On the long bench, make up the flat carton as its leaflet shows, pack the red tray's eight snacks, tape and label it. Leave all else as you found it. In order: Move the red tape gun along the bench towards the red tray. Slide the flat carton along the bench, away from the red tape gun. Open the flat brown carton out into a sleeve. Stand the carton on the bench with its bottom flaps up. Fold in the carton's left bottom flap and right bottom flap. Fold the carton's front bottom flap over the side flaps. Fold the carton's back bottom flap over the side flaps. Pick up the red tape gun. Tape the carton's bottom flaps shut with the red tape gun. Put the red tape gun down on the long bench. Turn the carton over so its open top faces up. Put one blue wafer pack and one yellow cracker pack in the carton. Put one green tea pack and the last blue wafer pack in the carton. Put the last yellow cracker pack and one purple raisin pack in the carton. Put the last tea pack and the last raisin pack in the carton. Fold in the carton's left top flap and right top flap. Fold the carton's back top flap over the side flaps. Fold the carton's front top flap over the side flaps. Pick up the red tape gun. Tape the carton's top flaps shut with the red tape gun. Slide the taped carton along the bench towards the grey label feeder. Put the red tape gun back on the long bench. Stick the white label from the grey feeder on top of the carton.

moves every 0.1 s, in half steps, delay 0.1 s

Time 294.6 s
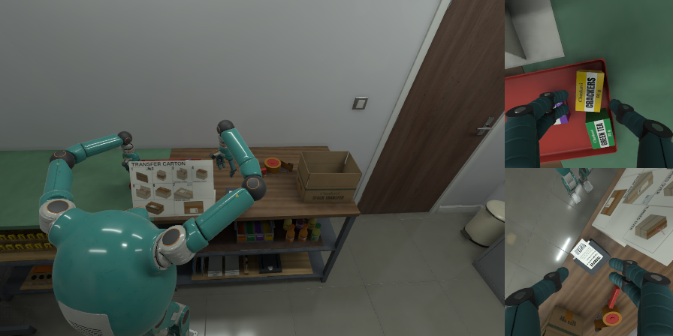C541 R478714484500600501436500577058t500462645i512537647m488537647e508677418 L341768534500600500402500517058t500538646i512463646m488463646e297700475

L500546500
L500538500
L500528500
L500522500
L500512500
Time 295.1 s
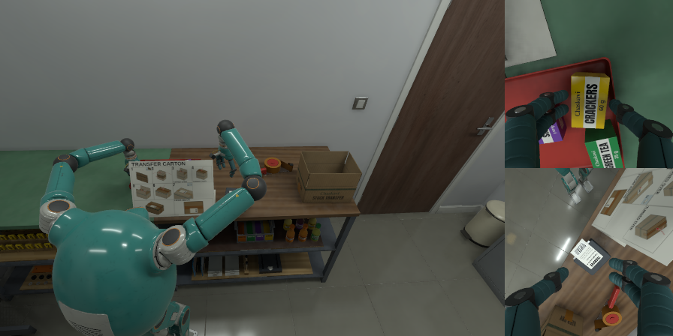C541 R478714484500600501436500577058t500462645i512537647m488537647e508677418 L341778534500600500402500518058t500538646i512463646m488463646e297706475

L500504500
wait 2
Lt500495500i500505500m500505500
hold
L500502500501500498500t500495500i500505500m500505500
Lt500495500i500505500m500505500
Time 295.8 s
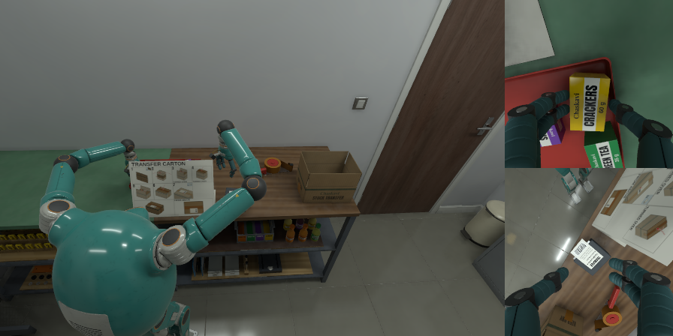C541 R478714484500600501436500577058t500462645i512537647m488537647e508677418 L341779534499600500402499518054t500537646i512466646m488466646e298707475

Lt500495500i500505500m500505500
Lt500495500i500505500m500505500
Lt500499500i500500501m500500501
Lt500494499i500502500m500502500
Lt500490498i500506499m500506499
Lt500487497i500508498m500508498
